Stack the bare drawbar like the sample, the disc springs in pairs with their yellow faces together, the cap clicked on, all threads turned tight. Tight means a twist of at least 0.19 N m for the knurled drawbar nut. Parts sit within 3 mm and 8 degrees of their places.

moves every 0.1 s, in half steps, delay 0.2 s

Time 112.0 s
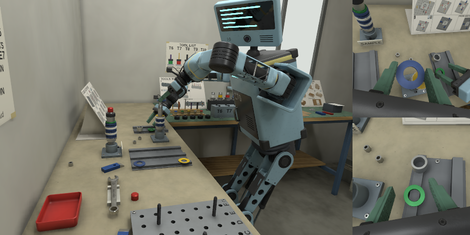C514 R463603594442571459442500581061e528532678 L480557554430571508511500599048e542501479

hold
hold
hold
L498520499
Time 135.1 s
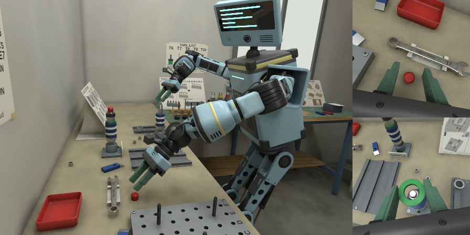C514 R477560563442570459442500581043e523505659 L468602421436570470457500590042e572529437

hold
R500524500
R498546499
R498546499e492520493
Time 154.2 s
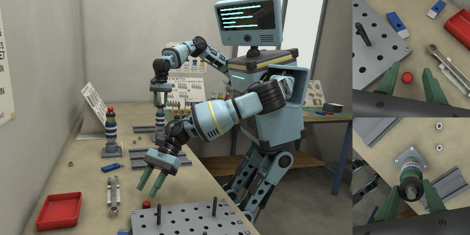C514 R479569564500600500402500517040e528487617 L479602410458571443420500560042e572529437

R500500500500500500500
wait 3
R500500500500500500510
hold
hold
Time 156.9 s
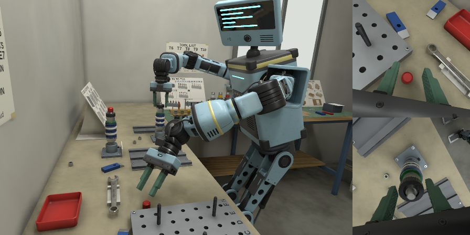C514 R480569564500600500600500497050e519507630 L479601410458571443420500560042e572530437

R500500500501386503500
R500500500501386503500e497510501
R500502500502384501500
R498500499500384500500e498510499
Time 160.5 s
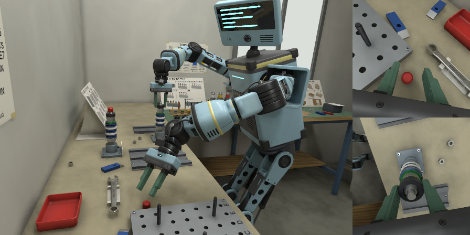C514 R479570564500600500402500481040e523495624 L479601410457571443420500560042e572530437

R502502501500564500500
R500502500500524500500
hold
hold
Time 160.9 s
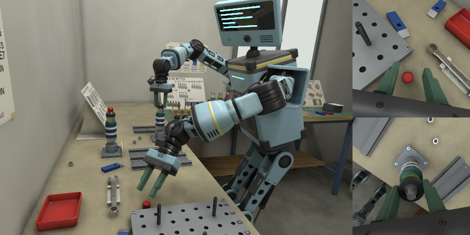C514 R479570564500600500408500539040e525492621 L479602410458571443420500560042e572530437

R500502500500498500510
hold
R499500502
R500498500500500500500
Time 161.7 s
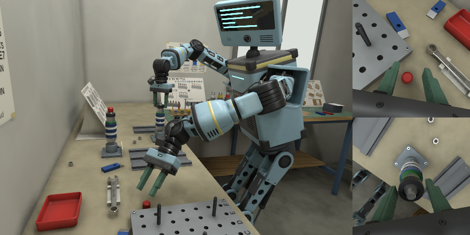C514 R479570564500600500406500533050e525492622 L479602410458571443420500560042e572530437

R500500500502384501500e491520515
R500502500500384500500
R498500499500382500500e493516512
R499504502502382501500
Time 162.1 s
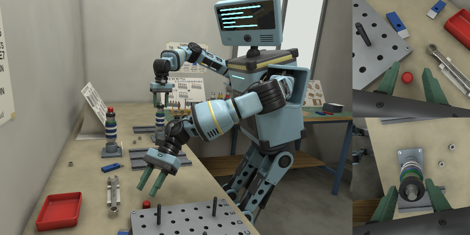C514 R480569564499600501412500452050e523496625 L479601410457571443420500560042e572529437

R501498498502384501500
R500496500500384500500e495514509
R500502500500384500500
R500500500502382501500
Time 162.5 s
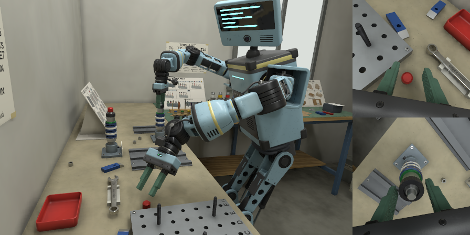C514 R479570564499600500471500404050e521500628 L479601410458571443420500560042e572530437

R500504500502382501500e494516506
R498498499500384500500
R500498500502384501500
R500500500502384501500e497514505
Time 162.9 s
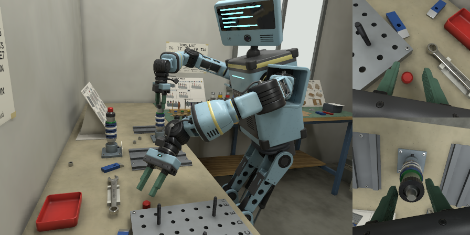C514 R479570564499600500565500424050e520504629 L479602410458571443420500560042e572529437

R500500500502384501500
R501500498500382500500e496512502
R500502500500382500500
R500500500502384501500e497512501
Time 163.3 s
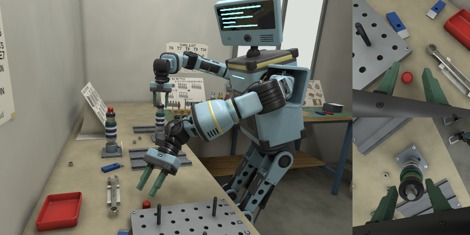C514 R479570564499600499600501501050e519507630 L479602410458571443420500560042e572529437

R500500500502384501500
R500500500502382501500e499510502
R500502500500384500500
R500498500500384500500e500508504
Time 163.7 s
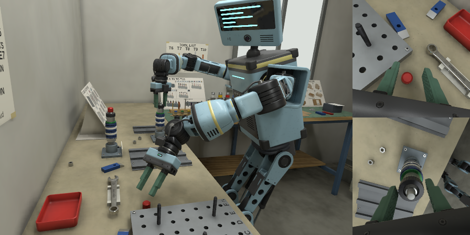C514 R479569564500600500570500571050e518510631 L479601410457571443420500560042e572529437

R502500501500382500500
R500500500501382503500e499508502
R500502500501392503486
R500500500500432500500
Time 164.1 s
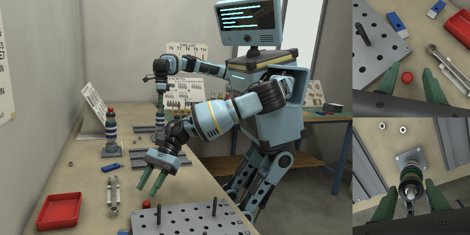C514 R480570564500600500478500598050e517513631 L479602410458571443420500560042e572530437

hold
hold
R500500500500508500500
R500500500500548500500e502490501
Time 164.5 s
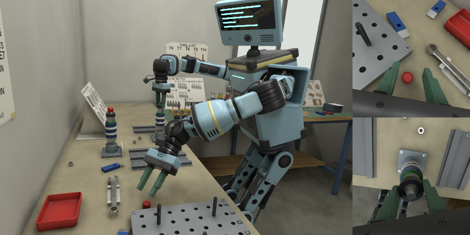C514 R480570564500600500441500581040e517514631 L479602410458571443420500560042e572529437

R500500500500592500500
R500500500498612499500e502488501
R500500500498616499500
R500500500498616499500
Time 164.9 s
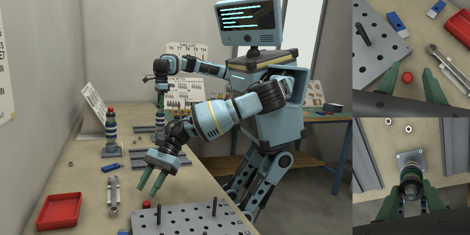C514 R480570564500600500483500599040e517513631 L479602410458571443420500560042e572530437

R500500500498614499500e503488499
R500500500498614499500
R500500500500616500500
R499500502500616500500e503486499
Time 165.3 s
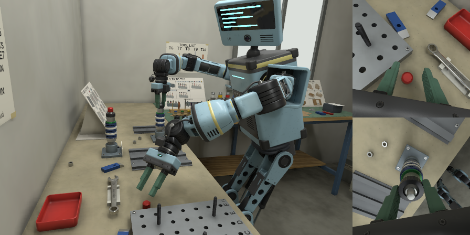C514 R480570564500600499565500576040e518511631 L479601410458571443420500560042e572529437

R499500502498614499500
R499500502500616500500e505482496
R501502503500616500500
R502502501498616499500
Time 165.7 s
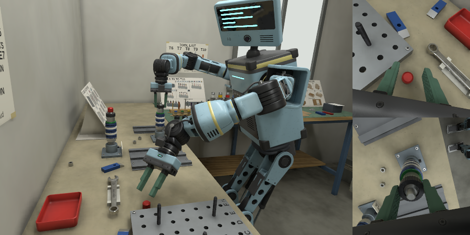C514 R479570564499600499600501500040e518508631 L479602410458571443420500560042e572530437

R502502501498616499500e505484496
R502502501499614497500
R502502501499614497500e505484491
R502502501498616499500
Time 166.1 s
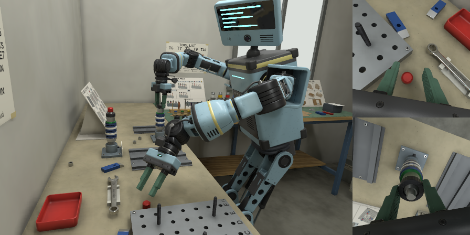C514 R479570564498600500564501423040e519505630 L479602410458571443420500560042e572529437

R502502501498616499500e507480492
R502502501498616499500
R502502501498616499500
R502502501498614499500e507484492
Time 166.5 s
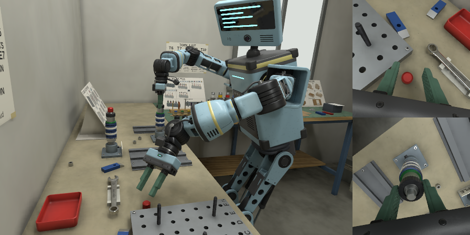C514 R479570564499600500482500402040e521501628 L479602410458571443420500560042e572529437

R502502501498614499500
R502502501498616499500e509480489
R502502501498616499500
R502502501500616500500e511480486
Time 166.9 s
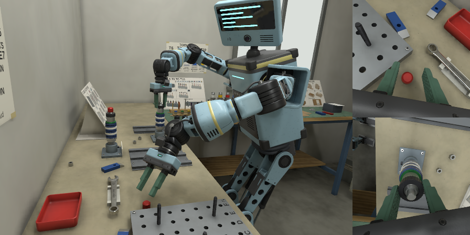C514 R479570564499600501419500441040e522498626 L479602410458571443420500560042e572530437

R502502501500606500500
R500502500500566500500
R500502500500524500500
hold
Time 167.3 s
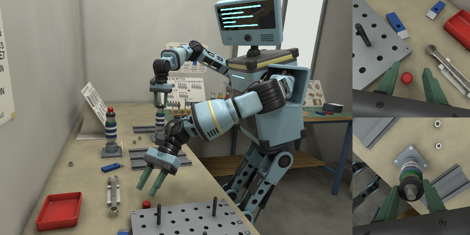C514 R479570564500600500404500528040e524493623 L479602410458571443420500560042e572529437

hold
R500502500500500500510
hold
R500500500500498500500
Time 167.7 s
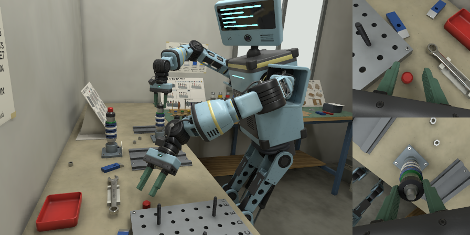C514 R479570564500600500405500533040e524493622 L479602410458571443420500560042e571529438

hold
R500500500500492500500
R500500500500450500500e498504503
R500500500500406500500
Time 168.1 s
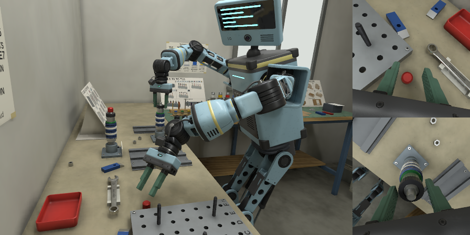C514 R479570564500600500405500532050e524493622 L479602410458571443420500560042e572529438

R500500500500388500500
R500500500502384501500e490518513
R500500500502382501500
R500500500500384500500e493516512
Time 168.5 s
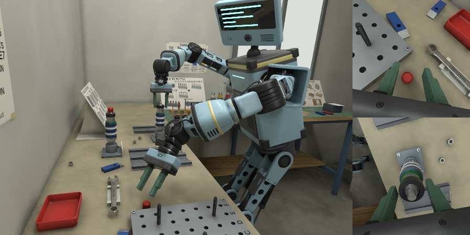C514 R479570564500600500407500464050e523496625 L479602410458571443420500560042e572529438

R498496499500384500500
R500500500502384501500
R500504500502384501500e492520509
R498500499500382500500
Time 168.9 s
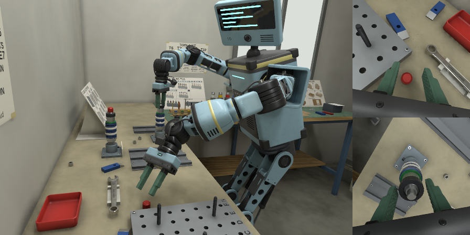C514 R480570564499600500469500405050e521499627 L479601410457571443420500560042e572529437

R500500500500382500500e493518508
R500500500502384501500
R500500500502384501500e496512502
R500502500500384500500
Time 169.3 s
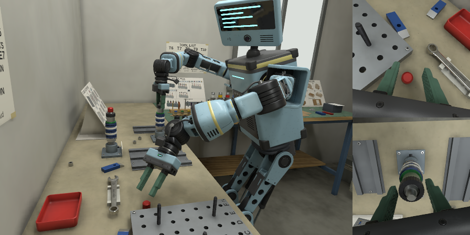C514 R479570564499600499544500410050e520504629 L479602410458571443420500560042e572530437

R500498500500382500500e497512505
R500502500502382501500
R501500498501384503500
R500502500502384501500e498512503
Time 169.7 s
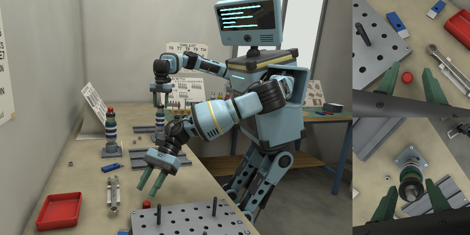C514 R479570564499600499599500488050e519507630 L479602410458571443420500560042e572529437

R500498500502384501500
R500498500502384501500e499508502
R500502500500382500500
R500500500500382500500e497510501
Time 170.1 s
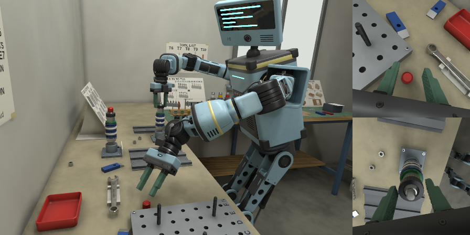C514 R480570564500600500572501569050e518510631 L479602410458571443420500560042e572529437

R500500500502384501500
R500500500501384503500e499506502
R500500500500384500500
R500500500500390500486
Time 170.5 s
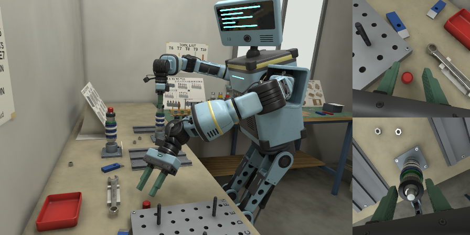C514 R479570564500600500492500600050e517513631 L479602410458571443420500560042e572530437

R500502500500432500500
R500500500500476500500
hold
R500500500500508500500e502492501
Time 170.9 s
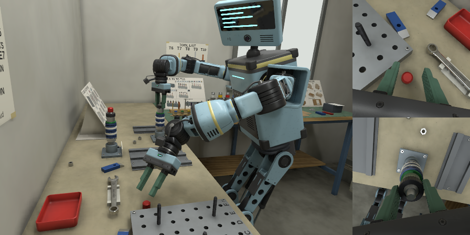C514 R479570564500600500435500576041e517515631 L479602410458571443420500560042e572529437

R500500500500550500500e503488499
R500500500500594500500
R500500500500612500500
R500500500498616499500e502488501
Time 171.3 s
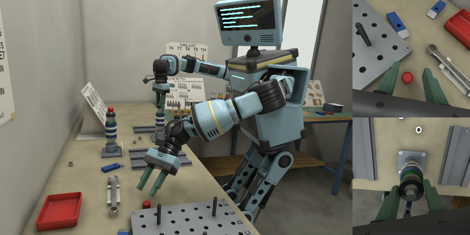C514 R479570564500600500455500590041e517514631 L479601410458571443420500560042e572529437

R500500500498616499500
R500500500498616499500
R500500500498618499500e501488498
R500500500498618499500
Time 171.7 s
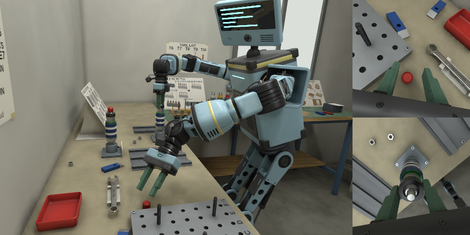C514 R479570564500600500540500592041e518512631 L479602410458571443420500560042e572529437

R500500500500616500500e504484498
R500500500500616500500
R500500500500616500500e504486498
R500500500498618499500
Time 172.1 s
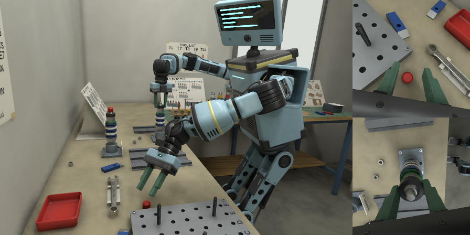C514 R479570564500600499593501538041e518509631 L479602410458571443420500560042e572529437

R500500500498618499500e505484499
R502500501498616499500
R502500501498616499500e505484496
R502500501499616497500
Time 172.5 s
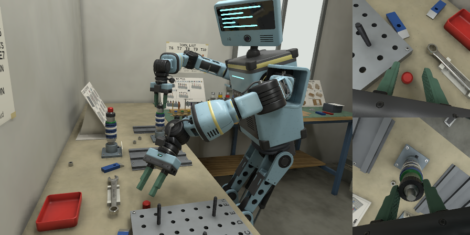C514 R479570564499600499588501452041e519506630 L479602410458571443420500560042e572529437

R502500501499616497500e505484491
R502502501498618499500
R502502501498618499500e507480492
R502502501498616499500
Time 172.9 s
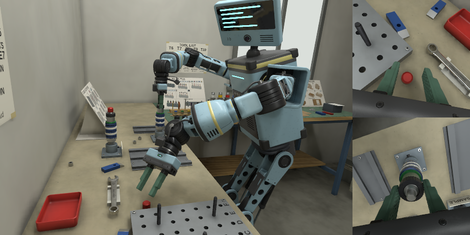C514 R479570564499600500508500400041e520503628 L479602410458571443420500560042e572529437

R502502501498616499500
R502502501498616499500e508482491
R502502501500616500500
R502502501500618500500e512478488
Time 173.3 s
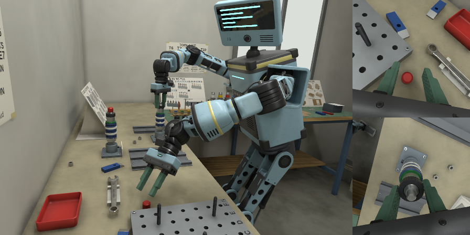C514 R479570564499600500428500430041e521499627 L479602410458571443420500560042e572530437

R502502501500618500500
R502502501500608500500e510480487
R502502501500566500500
R502502501500524500500
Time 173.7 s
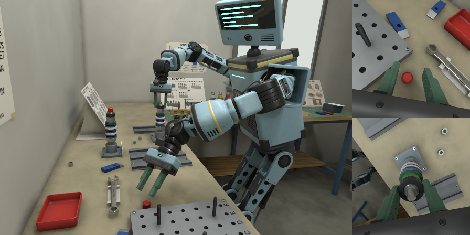C514 R479570564499600500401499511041e523495624 L479602410458571443420500560042e571529438

hold
hold
R500500500500498500510 L498534499
R500500500500490500500 L497562498
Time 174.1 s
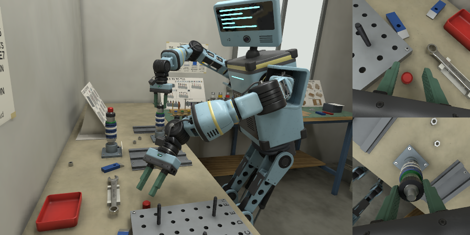C514 R479570564499600500405499531041e524493623 L479602410458571443420500560042e572530437

R500500500500450500500 L498558499
R499500502500406500500e493514512 L500534500
R499500502502386501500 L502516501
R500498500502382501500 L499504502500500500468
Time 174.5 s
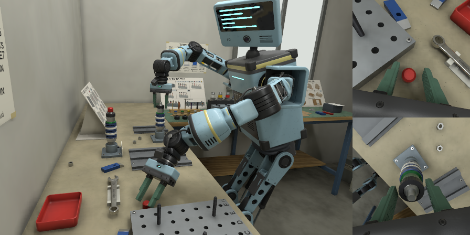C514 R479570564499600500401499515051e524495624 L478611410458571443420500560042e569535439

R502506501503382499500e490520508
R498500499500382500500
R499498497500380500500
R500498500500382500500e493520512
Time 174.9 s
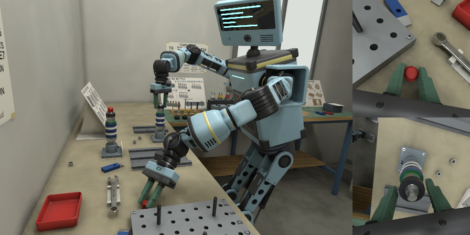C514 R479571564499600501433500425051e522499626 L478613410458571443420500560025e568535440

R500500500502382501500
R500500500502382501500e496514507
R500502500500382500500
R500500500500382500500e496514507
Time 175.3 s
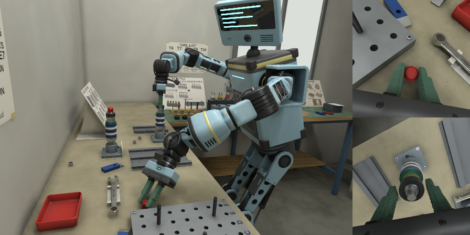C514 R479570564499600500506500400051e520503629 L478613410458571443420500560024e568535440

R500500500502382501500
R501498498502390501483e498510503
R500502500500432500500
R500500500500476500500
